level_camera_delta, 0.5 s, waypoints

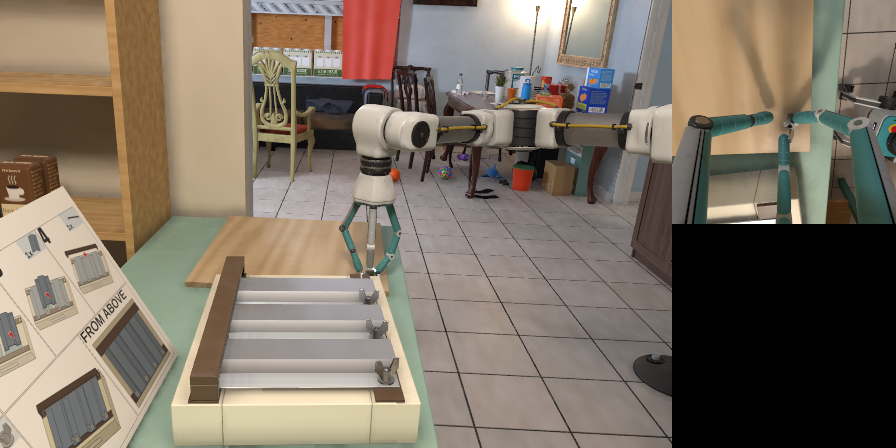R 84 452 1050, 0 100 0, 83 0 -56, 28, tips 0 -22 197, 17 10 197, -16 9 197. Base. Camera 483, 1 32 95, 100 -4 0

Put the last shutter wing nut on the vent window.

R514500502500414500517t500494502i508505502m491505503 B500500500
